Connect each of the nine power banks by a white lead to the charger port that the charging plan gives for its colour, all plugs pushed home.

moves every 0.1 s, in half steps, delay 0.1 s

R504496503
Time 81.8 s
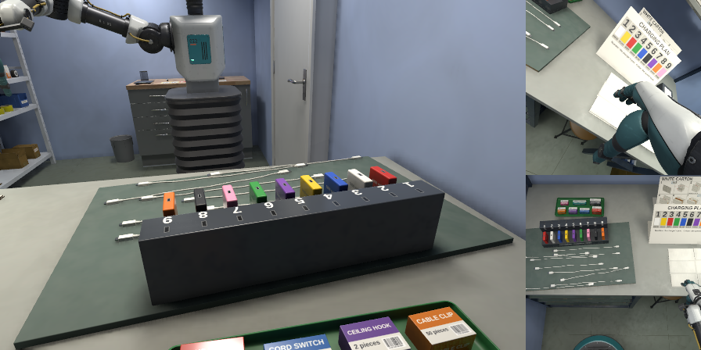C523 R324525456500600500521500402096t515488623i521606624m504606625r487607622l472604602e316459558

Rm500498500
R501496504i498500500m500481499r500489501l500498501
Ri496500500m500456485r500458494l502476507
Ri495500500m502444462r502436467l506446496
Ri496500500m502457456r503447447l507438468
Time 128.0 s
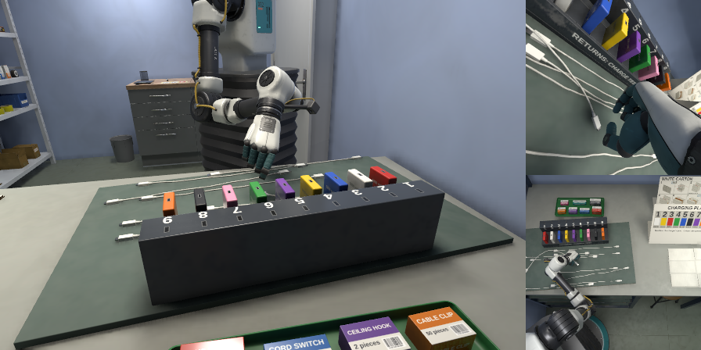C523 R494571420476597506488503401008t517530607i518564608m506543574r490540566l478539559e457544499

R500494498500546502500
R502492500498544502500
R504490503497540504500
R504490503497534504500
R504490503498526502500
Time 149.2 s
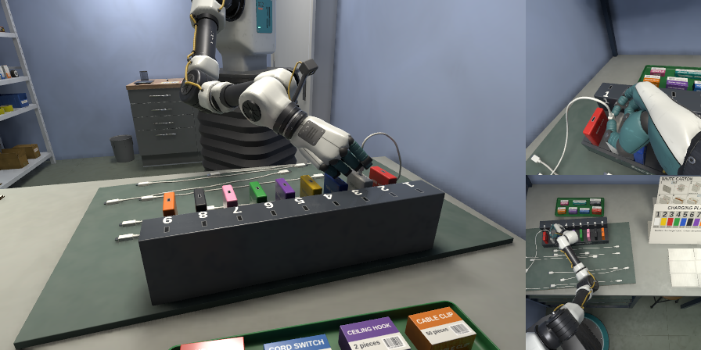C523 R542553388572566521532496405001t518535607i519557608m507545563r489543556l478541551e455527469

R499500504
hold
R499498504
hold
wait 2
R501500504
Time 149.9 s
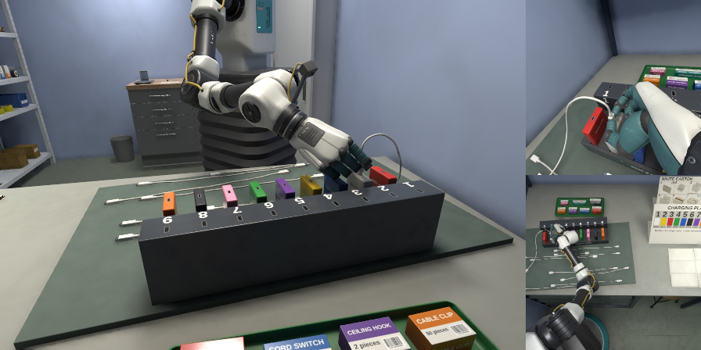C523 R542553388572566521532496405001t518535607i519557608m507545563r489543556l478541551e455527469

R501502504
hold
hold
R500502502
hold
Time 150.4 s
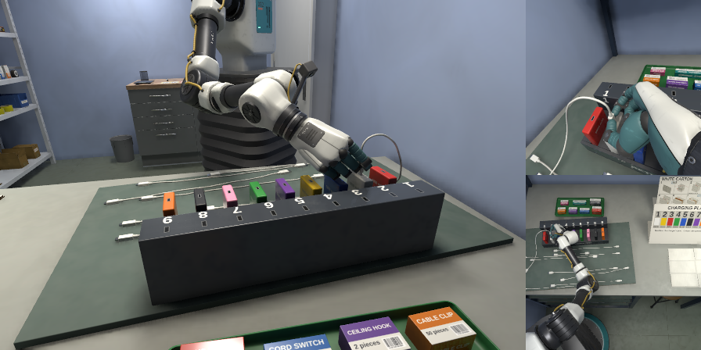C523 R542553388572566521532496405001t519535607i519557608m507545563r489543556l478541551e456527469

hold
R501502504
hold
hold
hold
hold
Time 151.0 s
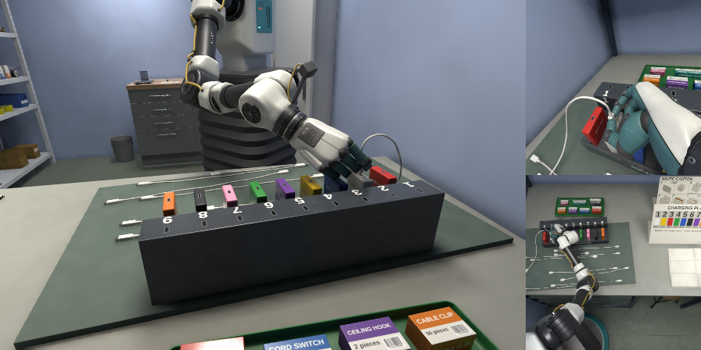C523 R542553388572566521532496405001t519535607i519557608m507545563r489543556l478541551e456527469

hold
R501504504
hold
R501506504
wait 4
R502498502
R502500502
R501498504
R501496504
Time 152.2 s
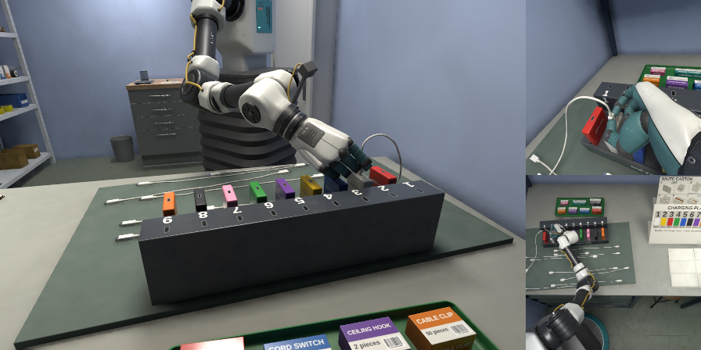C523 R542553388572566521532496405001t519535607i519557609m507545563r489543556l478541551e456527469

R499490504
R500482502
R502482502
hold
hold
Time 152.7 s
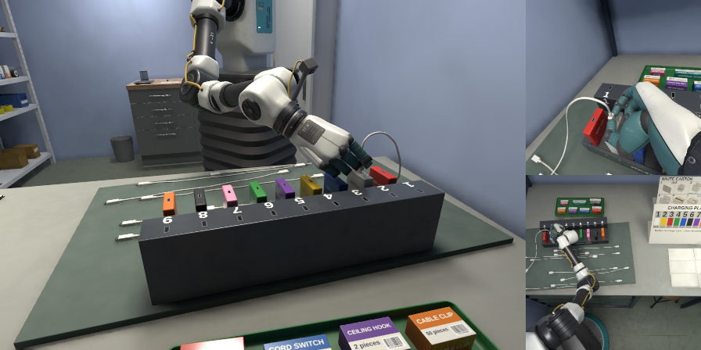C523 R542552388572566522532496405001t518535607i519557609m507545563r489543556l478541551e455527469

hold
R500496502
R498498500
R498498500
hold
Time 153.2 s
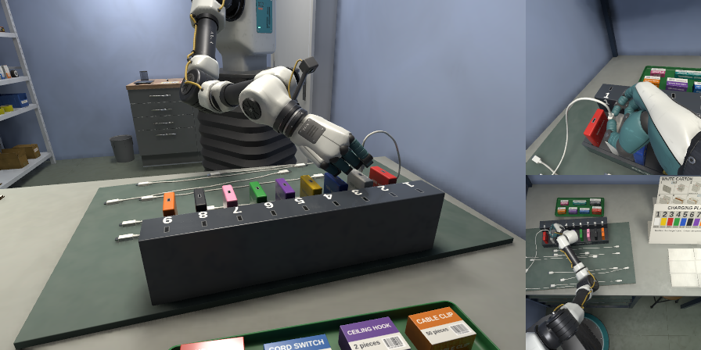C523 R542552387572566522532496405001t518535607i519557609m507545563r489543556l478541551e455527469

R500498502
R500502502
hold
R499500504
R499500504
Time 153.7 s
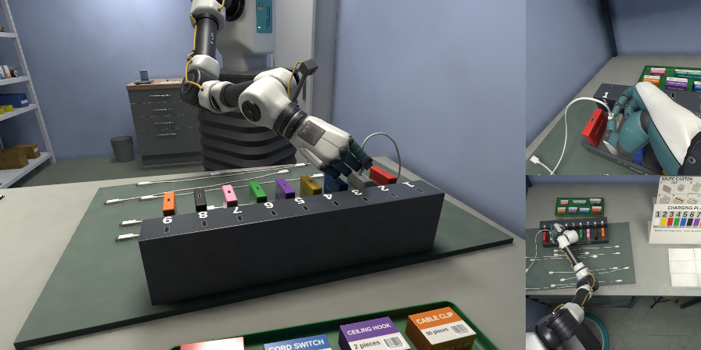C523 R542553387572566521532496405001t518535607i519557609m507545563r489543556l478541551e456527469

R499502504
hold
hold
hold
hold
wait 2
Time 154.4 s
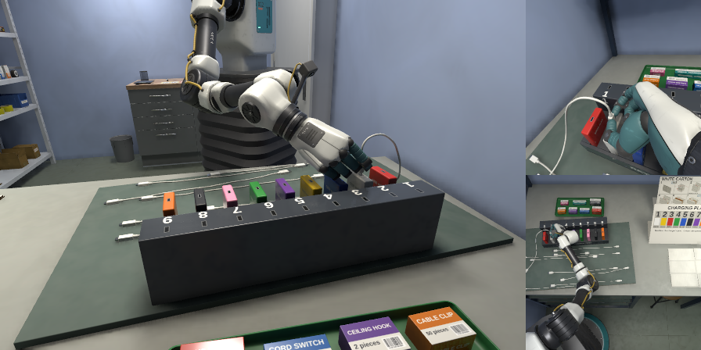C523 R542553387572566521532496405001t518535607i519557609m507545563r489543556l478541551e456527469

hold
R500498502
R500500502
hold
R501500504
R501502504
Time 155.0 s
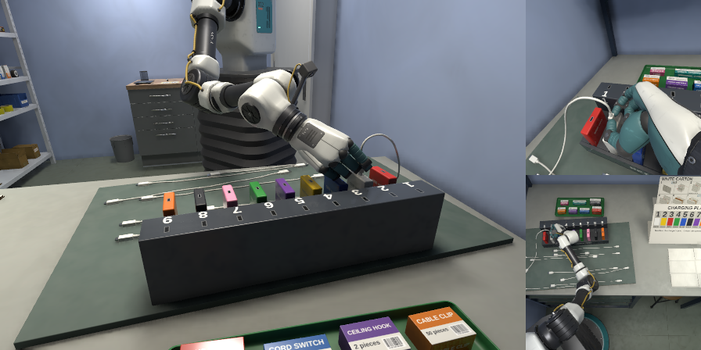C523 R542553387572566521532496405001t519535607i519557609m507545563r489543556l478541551e456527469

hold
hold
hold
hold
hold
hold
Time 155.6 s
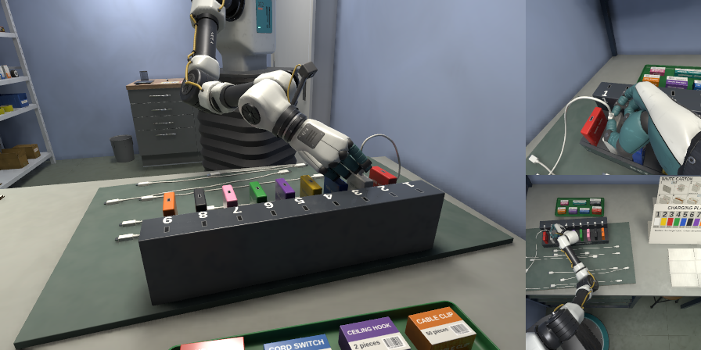C523 R542554387572566521532496405001t519535607i519557609m507545563r489543556l478541551e456527469

R500504502
R500506502
R502508502
R501508504
R501508504
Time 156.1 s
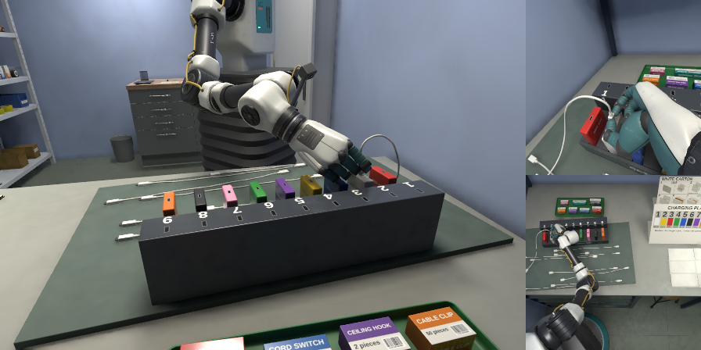C523 R542554387572566521532495405001t519535607i519557609m507545563r489543556l478541551e456527469

R502510502
Rt500524483i505478483
R501510504
hold
hold
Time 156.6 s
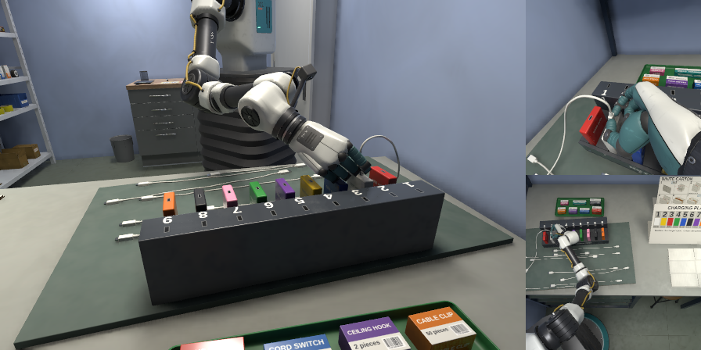C523 R542555387572566521532495405001t519535607i518557609m507545563r489543556l478541551e456527469

hold
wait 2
R502498502
hold
hold
R501496504t500519488i504482487
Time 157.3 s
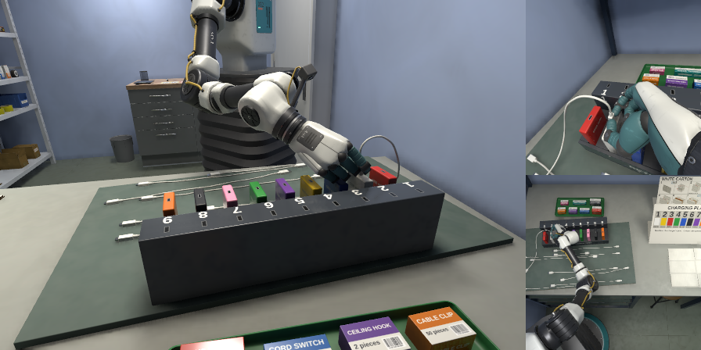C523 R542555387572566521532496405001t519535607i518557609m507545563r489543556l478541551e456527469

Rt500507497i501493497
Rt500499500i500501500
R502496502t500497500i500503500
Rt500494501i499506500
Rt500492501i499508500m500499505r500498503l500500503
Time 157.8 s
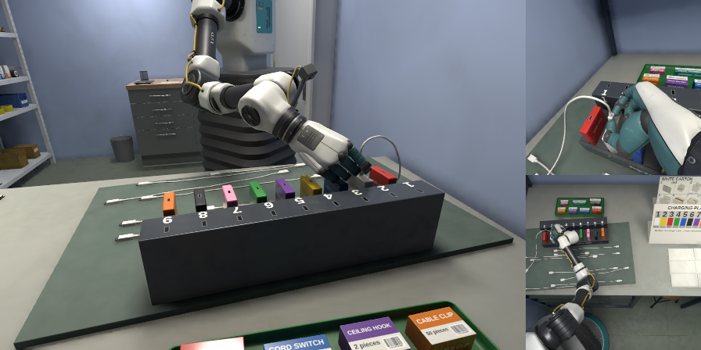C523 R542555387572566521532496405004t519533607i518559609m507545563r489543556l478541551e456527469

Rt499496499i499506499m500498507r501497504l500499503
Rt499499499i500502499m500499509r500499505l501498507
Rt499502499r500499503
Rm500501505
Rr500500502l500500505
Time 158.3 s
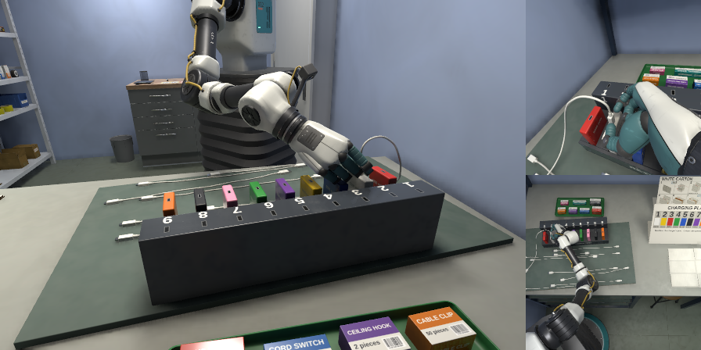C523 R542555387572566521532496405010t518529607i518565608m507543572r490541561l479539557e456527469

Rr500500502l500500506
Rr500500502l500500506
Rr500500502l501500504
Rr500500502
R498490502t500499500i500501500r500500502l501500502
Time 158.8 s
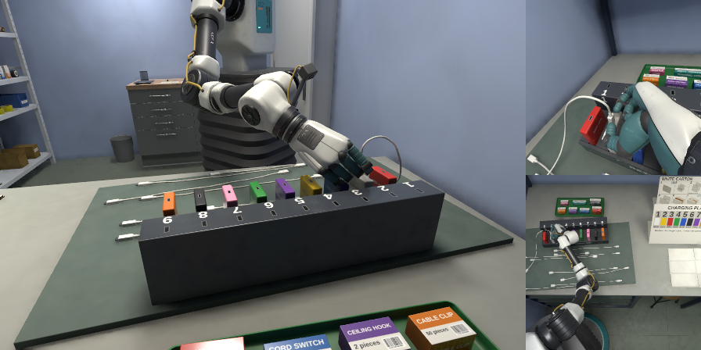C523 R542554387572566521532496405010t517529607i518565608m507544574r490540565l479539564e456527469

R494478501
R486462499l500499499
R478450496l500499497
R468444506496496501500
R456446528491492506500
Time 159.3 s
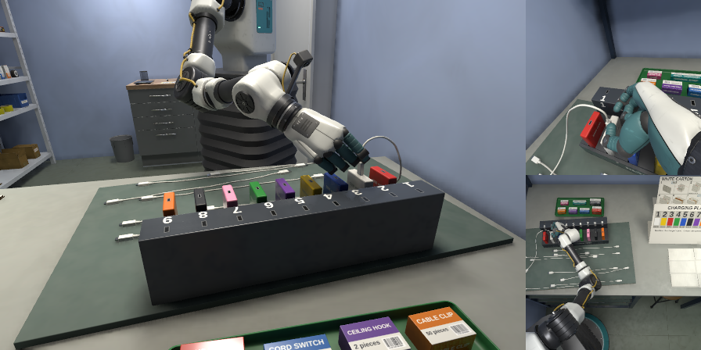C523 R538546386572566521532495406011t517529606i518566608m507544574r490540566l479538562e450525467

R450462560487486516500l500500498
R454480585486482522500
R458502596485480526500l500501499
R456524594484480532500l500501499
R450540582485484538500
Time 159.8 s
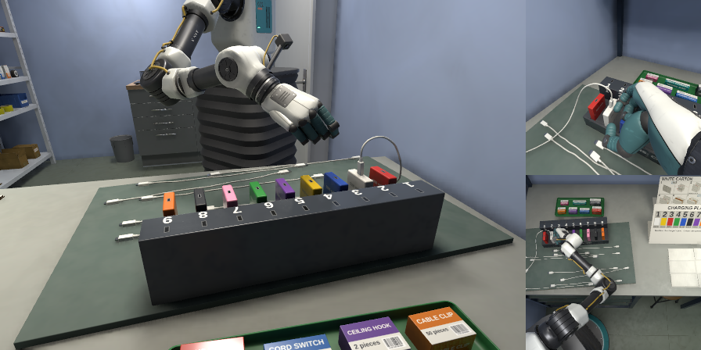C523 R525544405554581521547491412011t517529607i518566608m507544574r490540566l479538560e427520470

R441552566484488542500
R434556551482492543500
R425556541481496545500
R426548535482498543500
R434534528482500539500
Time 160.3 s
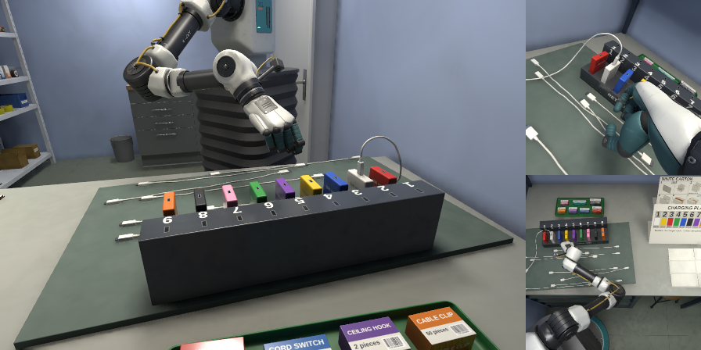C523 R506558418520598509554497416011t517528607i518566608m507544574r490540566l478539560e415518477

R445522522486500532500
R460514517489500524500
R475508512493500515500
hold
R500498502
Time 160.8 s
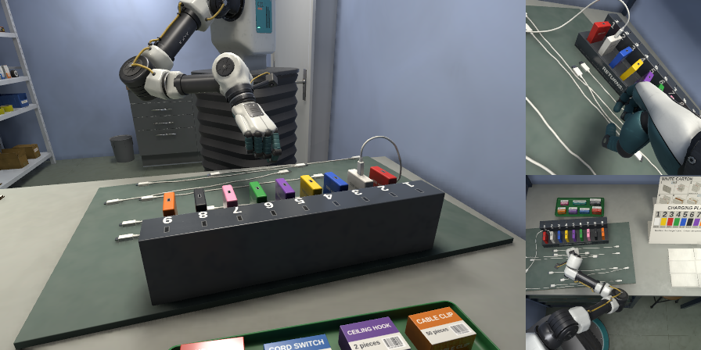C523 R496562421501600501554500416011t517529607i518566608m507544574r490540566l478539560e412519481

hold
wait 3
R504498501
R504498499
hold
R504498501
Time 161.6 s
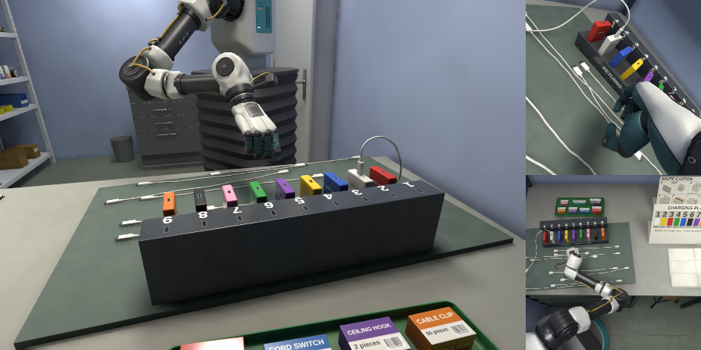C523 R496562421502600501554500416011t517529607i518566608m507544574r490540566l478539560e412519481

hold
hold
B500500501
B501500507
B502501519
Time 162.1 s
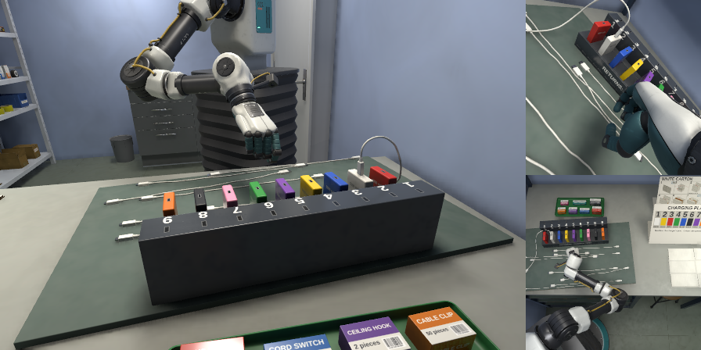C523 R497562421502600501554500416011t517528607i518566608m507544574r490540566l478539560e413519481

B503502534
B504502546
B504503556
B505503565
B506503570
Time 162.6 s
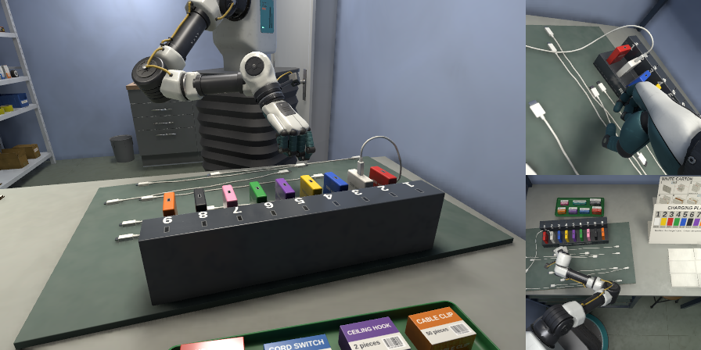C523 R521562424501600501567500426011t517529607i518566608m507544574r490540566l478539560e432519469

B506503572
B506504574
B506504571
B506503566
B505503557
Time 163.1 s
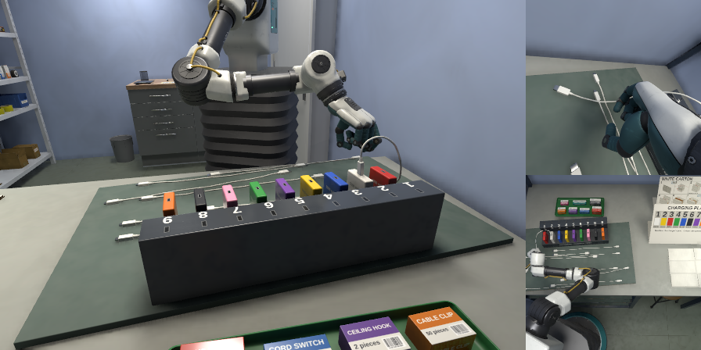C523 R560562438501600502584500446011t517529607i518566608m507544574r490540566l478539560e462519457

B504502545
B502502533
B501501521
hold
hold
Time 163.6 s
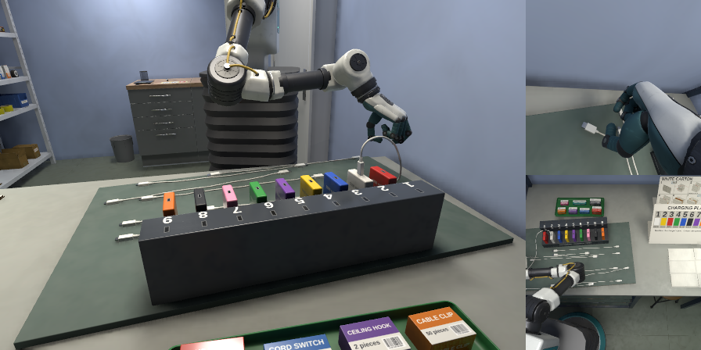C523 R578562449501600502591500458011t517529607i518566608m507544574r490540566l478539560e474519455

hold
hold
hold
R496516499498502500500
R491532496498504502500
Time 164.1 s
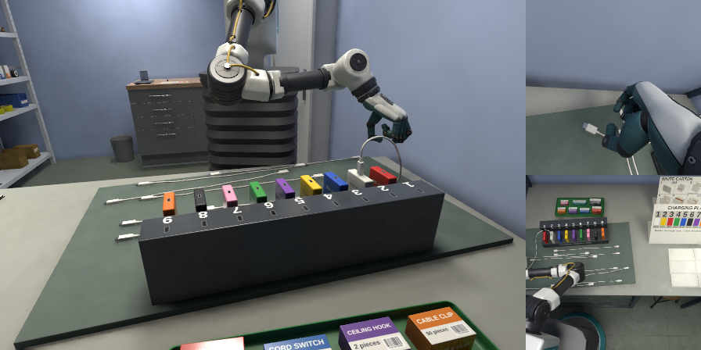C523 R577562449501600502591500458011t517529607i518566608m507544574r490540566l478539560e474520456

R487538495498504502500
R490530498
R494518501
hold
hold
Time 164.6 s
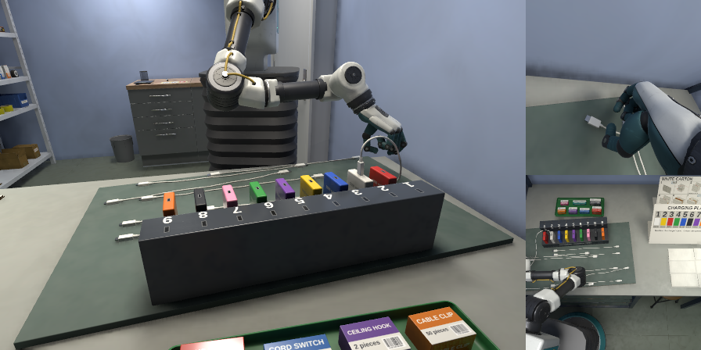C523 R575570448500600500590500456011t517529607i518566608m507544574r490540566l478539560e472524460

hold
R502502502504500499500
R502508502511500496500
R502516500520498492500
R502520500524496490500
R502524502527494489500
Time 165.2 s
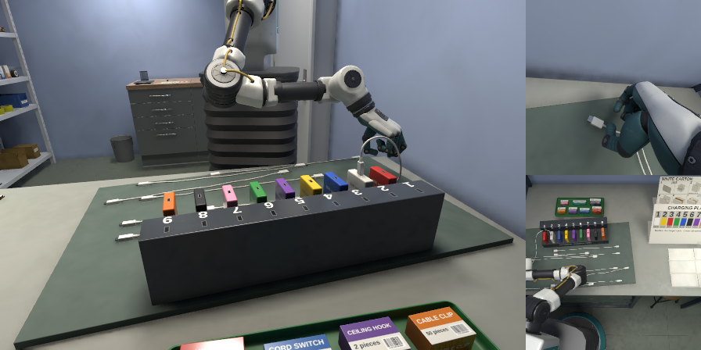C523 R575573448504599510590501457011t517528607i518566608m507544574r490540566l478539560e470518455

R502526502529494487500
R504526503529496485500
R502526502529496487500
R502524502520498490500
R502524500511500494500
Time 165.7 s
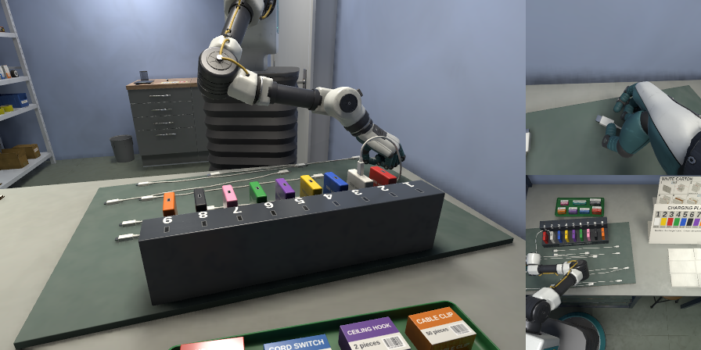C523 R576580449514593534592500461011t517528607i518566608m507544574r490540566l478539560e469514452

R502520502507500497500
R502514502
R502510502
R500508502
hold
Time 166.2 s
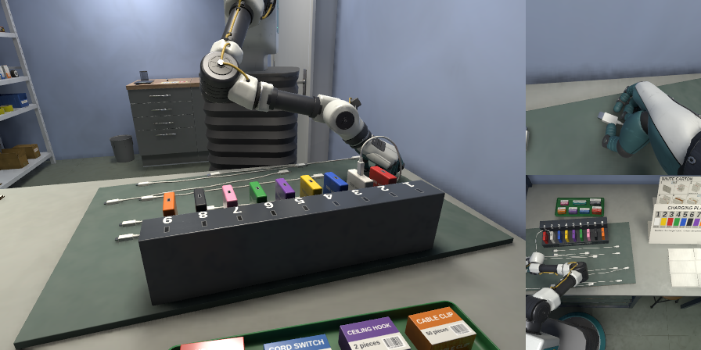C523 R576584450516591538592500461011t517529607i518566608m507544574r490540566l478539560e470518455

hold
R502498502
hold
hold
hold
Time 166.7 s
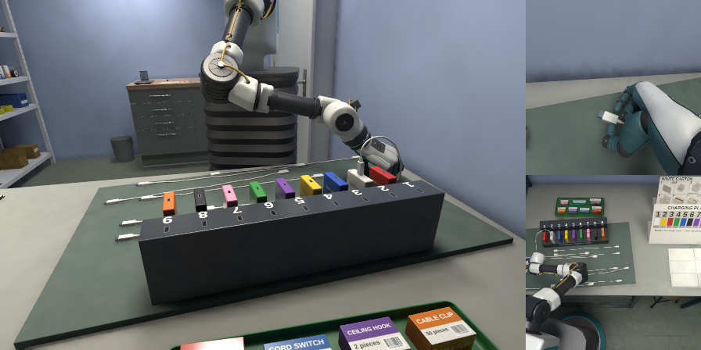C523 R576585450516591538592500461011t517528606i518566608m507544574r490540566l478539560e470518455

hold
R502498502
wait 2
R500498502
hold
Rt500502499i500498499
R502494502t500505498i500495498m500500498r500500498l500501498
Rt501509496i502491496m500500497r500500497l501500497
Rt501510496i502491496m500500497r500500497l501500497
R500496502t500497502i500503502m500500502r500500501l500500501
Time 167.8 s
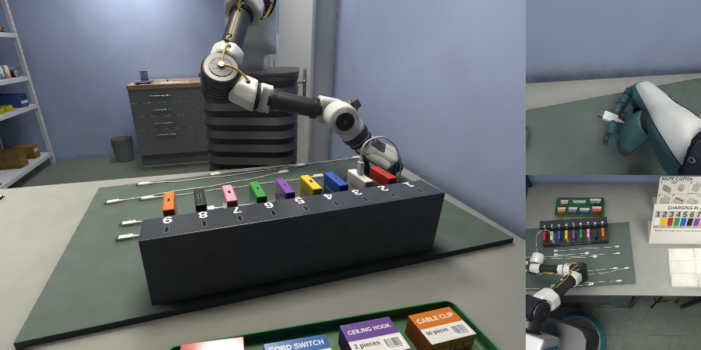C523 R576584450516591538592500461004t518533605i519561606m507544571r490540564l479539557e470518455

Rt500496502i499504502l500500502
Rt499495502
Rt500497501i499502501r500500501
Rt500499500
Rt500501500i500499500
R502498502
R502500502
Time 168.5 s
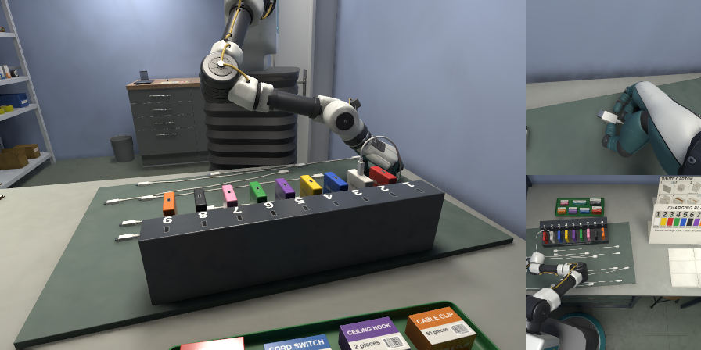C523 R576584450516591538592500461009t517529607i518564608m507544574r490540566l479539559e470518455

hold
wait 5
Rt500504500i500495500
hold
Ri501495500
Rt500498499i500499499
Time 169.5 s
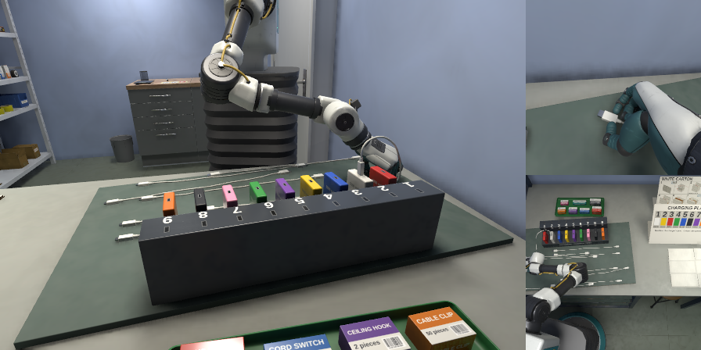C523 R576585450516591538592500461005t517532607i518561608m507544574r490540566l479539559e470518455

Rt500501498i500497498m500500499r500500499l500500499
Rt501505497i501494497m500500497r500500497l501500497
Rt501508497i501493497
Rm500500497r500500497
Rt500508497i501492497m500500497r500500497l501500497
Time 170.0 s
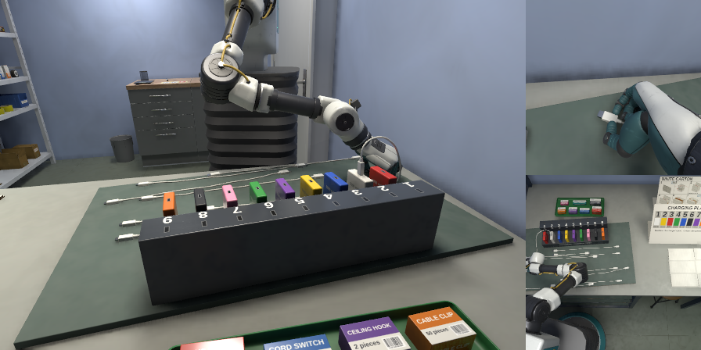C523 R576585450516591538592500461004t518532606i518559608m507544572r490540563l479539557e470518455

Rm500500497
Ri502492496m500500497r500500497
Rm500500497r500501497l500500498
hold
Rt501508496m500500497r500501497l500501498
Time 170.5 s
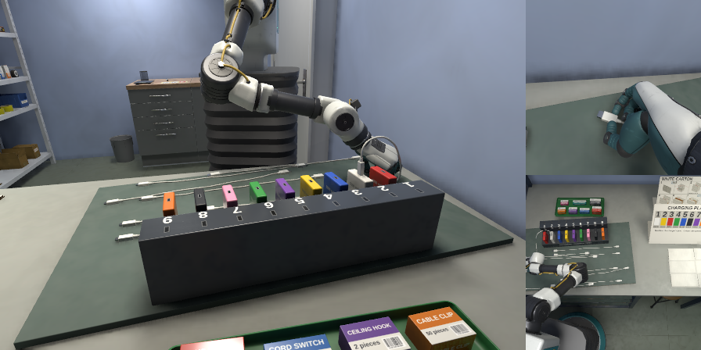C523 R576585450516591538592500461004t518533606i519559608m507544567r490540559l479539554e470518455

hold
Rm500500497r500501498
R500492502
R500488502m500501498r499501499l500501499
R502484502
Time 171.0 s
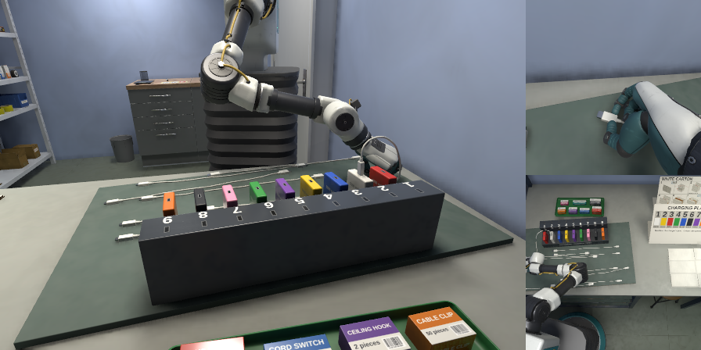C523 R576584450516591538592500461004t518533606i519559608m507544563r490542557l479540552e469517454

R502482502
R502486502
hold
hold
hold
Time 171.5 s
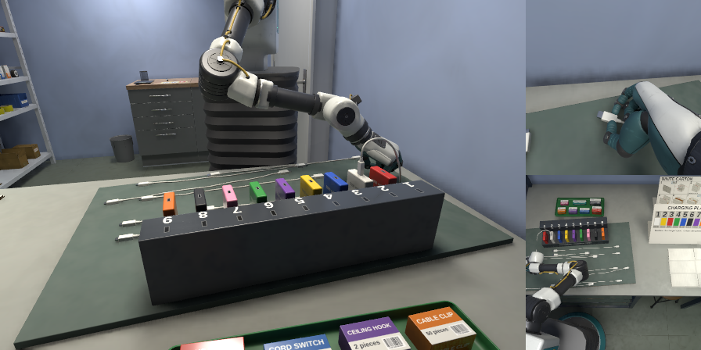C523 R576582450516591538592500461004t518533606i519559608m507545563r490542556l478541551e469515453

hold
hold
Rt501510496i501489494m500500501r500501500l500501500
Rt503517491i503483489r500501501l500500501
Rt503523486i504478484
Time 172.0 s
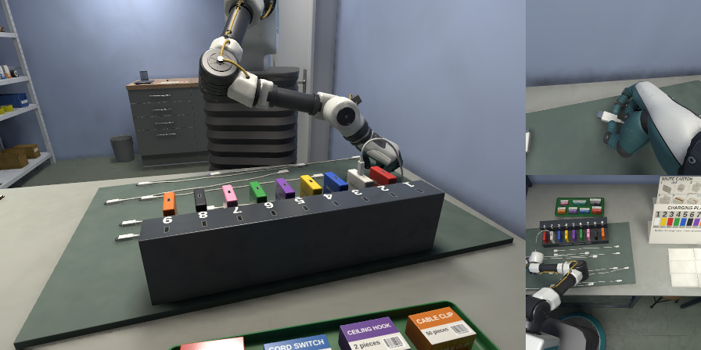C523 R576582450516591538592500461004t518533607i518559608m507545563r490542556l478541551e469515453

Rt503524485
Rt502525484i505477483r500500499l500501499
Rm500500499
Ri505477483
hold
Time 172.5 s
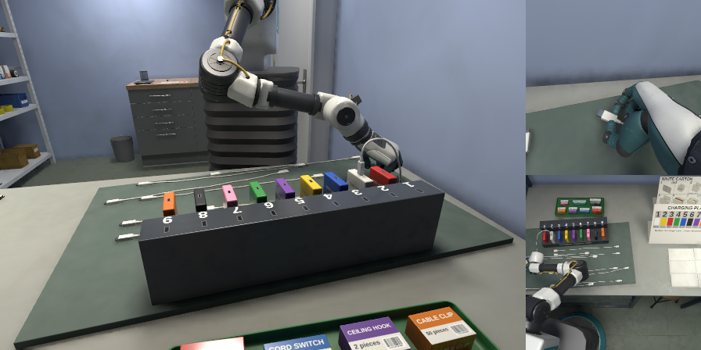C523 R576582450516591538592500461004t519533607i519559608m507545563r490543556l478542551e469515453

R500496502
hold
hold
hold
hold
R500478500498500502500
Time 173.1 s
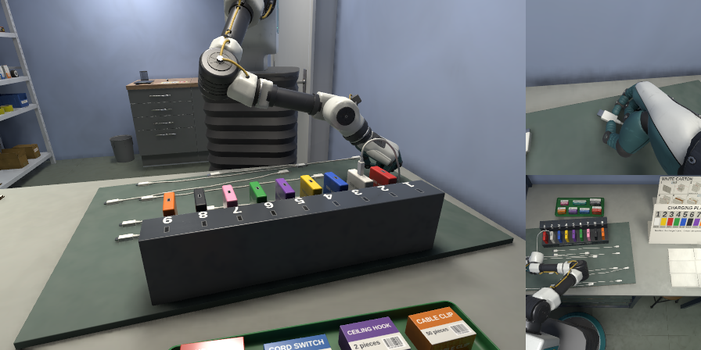C523 R576581450516591538592500461004t519533607i518559608m507545563r490543556l478542551e469515453

R500458500497500504500
R502454498489500514500
R503460493479502523500
R503460484472504529500
R499458475468508531500
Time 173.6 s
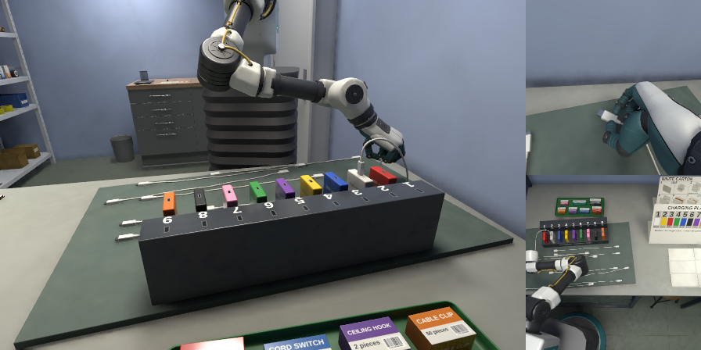C523 R576572447503597526591508460004t519533607i518559608m507545563r490543556l478542551e472509448

R496452469466514530500
R490444466466520528500
R486436467467524524500
R480428464467526522500
R476426467470530521500
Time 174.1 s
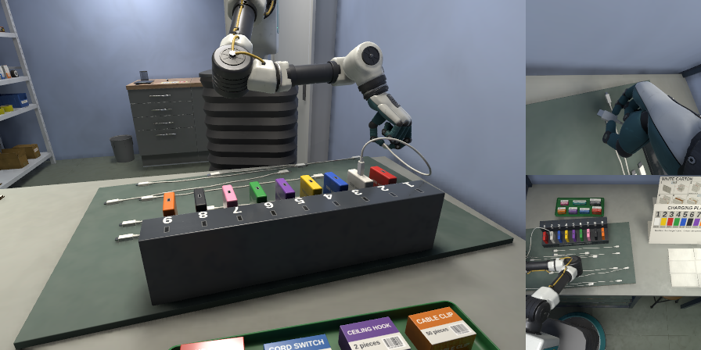C523 R572558437483598500580514441004t519533607i518559608m507545563r490543556l478542551e480514449

R471422470470532519500
R471428478475530516500
R472438485480526510500
R477452492484522507500
R483464495489516506500
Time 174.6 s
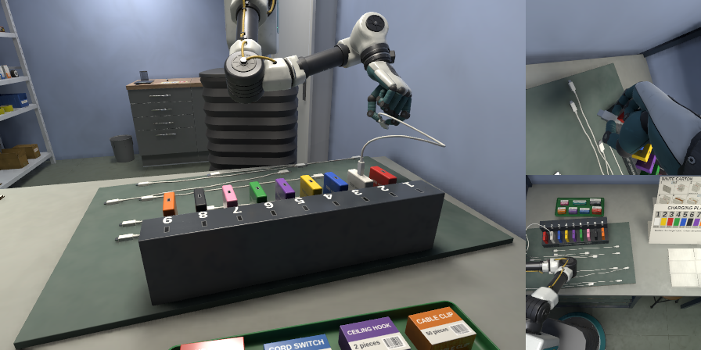C523 R565542431470594486562508422004t519533607i518559608m507545563r490543556l478542551e487517451

R490480498495510505500
hold
hold
hold
hold
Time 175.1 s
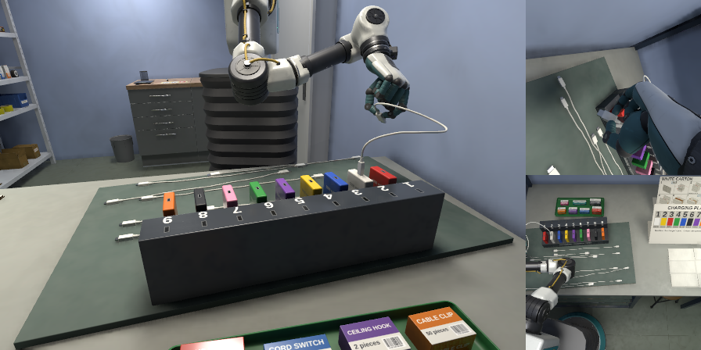C523 R563540430467593486558508419004t519533607i518559608m507545563r490543556l478542551e488519452

hold
R503496505
hold
hold
hold
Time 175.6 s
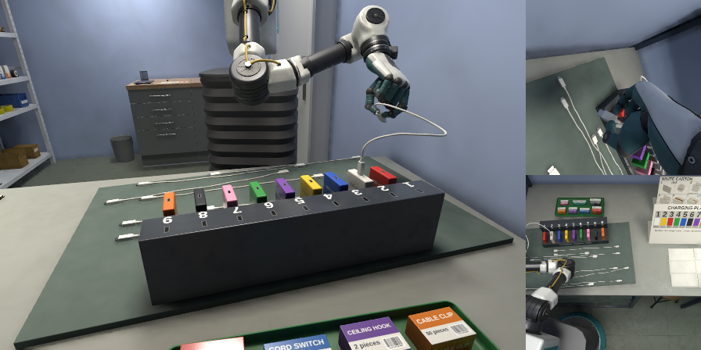C523 R563540430467593486558508419004t519533607i518559608m507545563r490543556l478542551e489519453

R502500502
R502508502e495504495
R502520502e495516495
R501538504e495532495
R501550504e494544497
R502554502e494546497
